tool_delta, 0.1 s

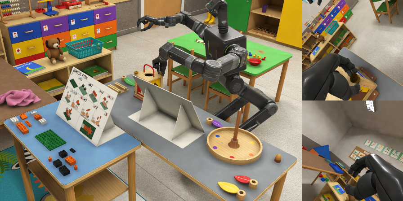R -66 741 2296, -77 64 -1, -64 -77 0, 26, tips 15 26 124, 24 67 126, 6 67 126, -10 41 66, -21 40 60. L 79 906 1898, 0 100 -1, 35 -1 -94, 27, tips 15 -26 124, 24 -68 125, 6 -68 125, -10 -40 62, -22 -39 56. Base. Camera 1812, 1 51 86, 100 -2 0

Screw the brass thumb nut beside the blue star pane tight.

R500500500500500500501t500500500i500500501l499500499 L501500499501501455501t500500500i500500500m500500500r500500502l501500503 B500500500
